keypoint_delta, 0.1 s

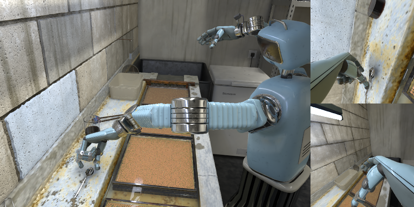R 266 209 1199, -72 67 -17, -27 -5 96, 108, tips 16 23 126, 25 155 127, 7 155 127, -11 156 122, -28 156 103. L -219 564 666, -6 79 -62, 97 -9 -22, 21, tips 17 -57 128, 16 -120 128, 7 -70 82, -10 -63 71, -21 -61 62. Camera 612, 2 42 91, 100 -4 0

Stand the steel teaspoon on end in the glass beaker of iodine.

R500500500500500500500500501 L496507505502501502510500497t499499500i500499500m500500500r500500499l501500500
